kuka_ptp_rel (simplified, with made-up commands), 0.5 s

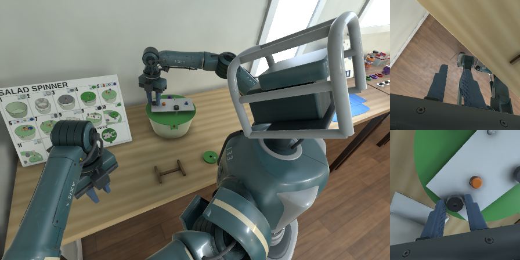R joints 107 21 -103 63 -73 92 118, 576 -145 159, 0 0 -100, -98 -22 0, 31. L joints 120 68 -97 119 -70 103 -128, 360 292 200, 0 1 -100, 0 -100 -1, 24. Torso joints 376. Base. Camera 39 401 695, 36 -64 -68, -83 -56 9

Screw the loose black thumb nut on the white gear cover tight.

R: PTP_REL {A1 -1.91, A2 0.21, A3 3.73, A4 -0.16, A5 -3.09, A6 2.06, A7 -62.86}
